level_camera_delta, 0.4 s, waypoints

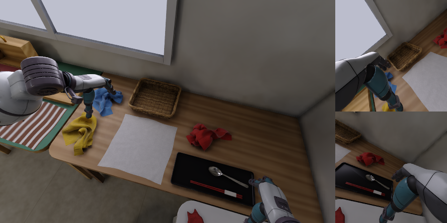R 316 594 64, 0 100 0, 46 -1 89, 119, tips 21 -14 152, 30 130 154, 6 130 155. L -238 548 422, 0 100 1, -46 1 -89, 119, tips 22 14 152, 30 -130 154, 6 -130 154. Base. Camera 777, 6 81 58, 100 -7 0

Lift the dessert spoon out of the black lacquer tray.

R501502504500500500500 L501503504499500500500 B503501499
